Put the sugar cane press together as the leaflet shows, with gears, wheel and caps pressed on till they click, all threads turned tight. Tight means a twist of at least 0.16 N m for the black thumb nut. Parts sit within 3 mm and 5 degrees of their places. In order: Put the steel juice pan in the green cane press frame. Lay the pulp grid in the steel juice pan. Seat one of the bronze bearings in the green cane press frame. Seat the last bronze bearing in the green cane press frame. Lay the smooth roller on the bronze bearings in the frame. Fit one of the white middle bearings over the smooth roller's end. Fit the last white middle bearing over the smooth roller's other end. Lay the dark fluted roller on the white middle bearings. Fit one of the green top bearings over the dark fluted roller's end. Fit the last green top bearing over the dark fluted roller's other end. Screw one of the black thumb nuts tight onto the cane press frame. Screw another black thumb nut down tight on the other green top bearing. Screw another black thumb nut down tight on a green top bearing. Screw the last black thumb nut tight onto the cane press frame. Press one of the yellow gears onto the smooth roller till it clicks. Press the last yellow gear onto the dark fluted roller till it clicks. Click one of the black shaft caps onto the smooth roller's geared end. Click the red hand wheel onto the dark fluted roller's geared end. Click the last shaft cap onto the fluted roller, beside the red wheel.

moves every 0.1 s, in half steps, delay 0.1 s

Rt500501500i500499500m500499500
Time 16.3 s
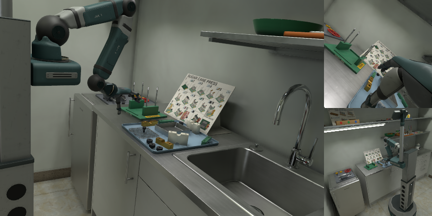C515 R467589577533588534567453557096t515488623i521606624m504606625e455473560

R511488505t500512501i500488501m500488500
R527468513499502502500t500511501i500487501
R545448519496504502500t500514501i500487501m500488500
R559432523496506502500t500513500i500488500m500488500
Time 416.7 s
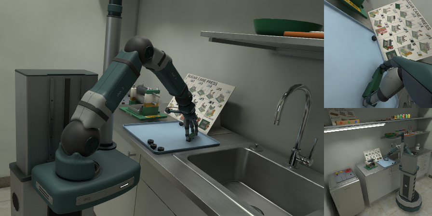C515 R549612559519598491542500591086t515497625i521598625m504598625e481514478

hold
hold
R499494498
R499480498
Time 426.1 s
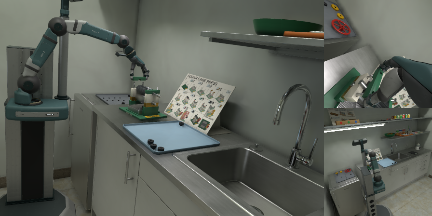C515 R471564663514597482579500562086t515496624i521597625m504598625e361504619

R501510498
R501510498
R498510499
R497510501
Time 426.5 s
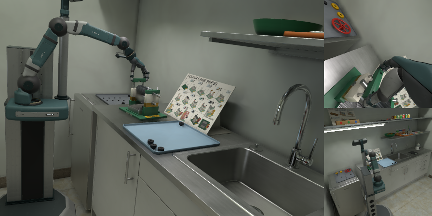C515 R472567663514597482579500562086t515496624i521597625m504598625e362504619

R500508500500498500500
R500508500
R498510499500500500500
R498510499
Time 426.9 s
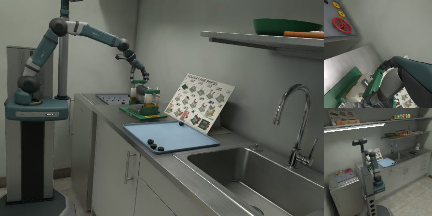C515 R472569663514597482578500562086t515496624i521597625m504598625e362504620

R498508499
R500508500
R500510500
R500510500
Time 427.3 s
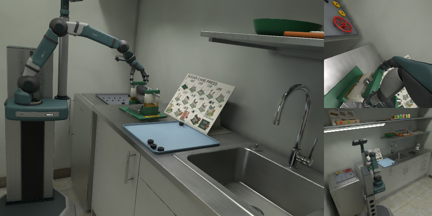C515 R472572663514597482578500562086t515496624i521597625m504598625e362504620

R498506499
R498502499
hold
hold
hold
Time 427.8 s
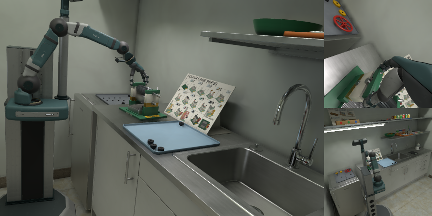C515 R472573663514597482578500562086t515496624i521597625m504598625e363504620

R500506500
R500512500
R500514500
R500510500
Rt503542498
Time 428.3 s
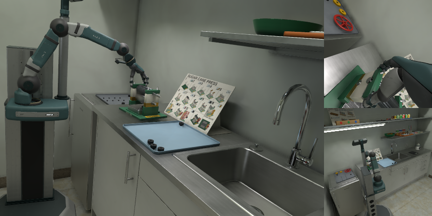C515 R472576663514597482578500562086t515496624i521597625m504598625e363505620

hold
hold
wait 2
R498500499t501521501i499486501m500493500
Rt500501500i500500501m500499500
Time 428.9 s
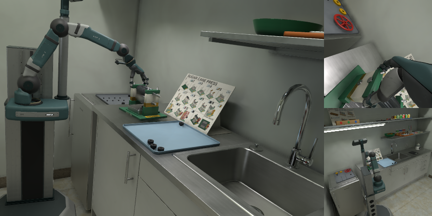C515 R472576663514597482578500562086t515496624i521597625m504597625e364505620

Rt500498500i500502500m500502500
R500500500t500496500i500504500m500504500
Rt500493499i500507499m500508500
Rt500494498i501507498
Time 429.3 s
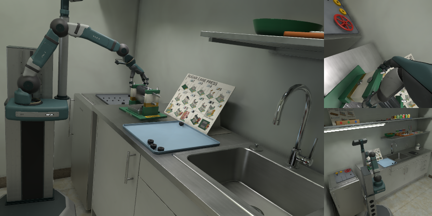C515 R472576663514597482578500562092t515493624i521600625m504600625e363505620

Rt500496499i500503499
Rt500499500m500501500
hold
hold
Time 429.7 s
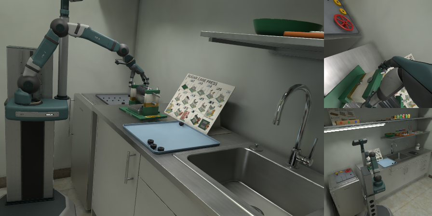C515 R472577663514597482578500562096t515487623i521606624m504607625e364505620

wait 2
R496486502
R494462505500498500500
R492450509
R493454510500498500500
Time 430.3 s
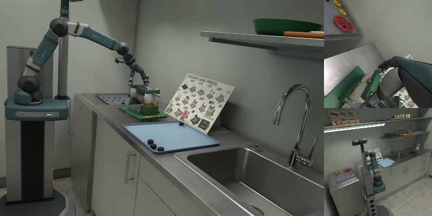C515 R471573663514597482578500562096t515487623i521606624m504607625e363504620

R495470507
R499486502
hold
hold
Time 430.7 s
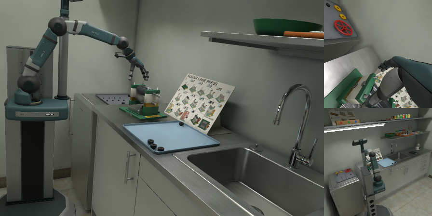C515 R470566665514597482578500563096t515487623i521606624m504607625e361504620

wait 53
Rm500498500
Ri498500500m500480499
Ri496500500m500456485
Ri495500500m502444462
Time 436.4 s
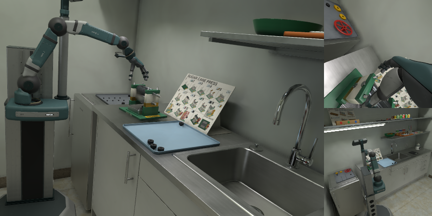C515 R470566665514597482578500563096t515487623i520606624m504595625e361504620

Rm502458456
Ri498499500m502481468
hold
Rm500498493
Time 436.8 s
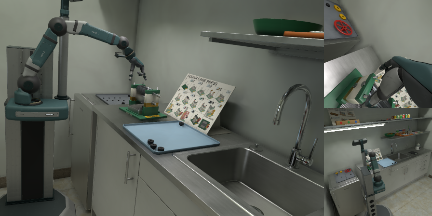C515 R470566665514597482578500563072t515487623i515605624m506544580e361504620

Rm500500495
hold
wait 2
E498500
E483499
